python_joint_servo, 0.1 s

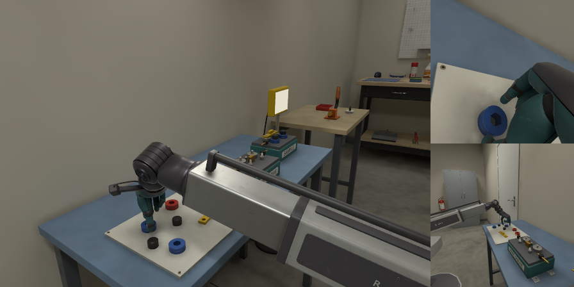R joints -30 103 175 -24 -74 41, 716 314 834, 0 0 -100, 98 -18 0, 29, tips 15 15 122, 15 81 123, 6 36 87, -9 32 79, -18 32 70. Torso joints 390. Base. Camera 53 509 1255, 81 -50 -31, -53 -85 -2
arm.servo_j([-0.522, 1.794, 0.175, -0.416, -1.297, 0.712])
arm.gripper.move(0.029)
arm.move_thumb(0.015, 0.015, 0.122)
arm.move_index(0.015, 0.081, 0.123)
arm.move_middle(0.006, 0.036, 0.087)
arm.move_ring(-0.009, 0.032, 0.079)
arm.move_little(-0.018, 0.032, 0.070)
torso.move(0.390)
base.move(0.000, 0.000, 0.000)

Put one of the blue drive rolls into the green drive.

arm.servo_j([-0.522, 1.781, 0.173, -0.418, -1.286, 0.719])
arm.move_thumb(0.016, 0.015, 0.122)
arm.move_ring(-0.009, 0.032, 0.078)
arm.move_little(-0.017, 0.032, 0.071)
